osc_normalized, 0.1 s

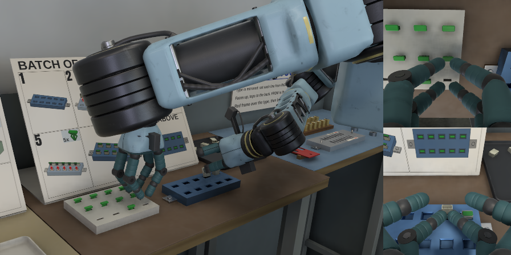R 403 -93 57, 81 -24 -54, -28 -96 0, 37, tips 19 -26 111, 19 27 111, -19 8 128, -19 -8 129. L 452 103 43, -1 0 -100, -28 -96 0, 5, tips 19 11 131, 19 -10 131, -19 -10 131, -19 10 131. Base. Camera 2 727 394, 46 -84 -27, -86 -50 8

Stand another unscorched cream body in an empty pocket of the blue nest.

[-0.011, 0.008, -0.004, -0.022, -0.093, 0.013, 0.35, 0.000, 0.000, 0.000, 0.000, 0.000, 0.000, 0.000, 0.000, 0.000, 0.000, 0.000, 0.000, 0.000, 0.001, -0.006, 0.000, 0.000, 0.000, 0.90, 0.000, 0.000, 0.000, 0.000, 0.000, 0.000, 0.000, 0.000, 0.000, 0.000, 0.000, 0.000, 0.000, 0.000, 0.000]
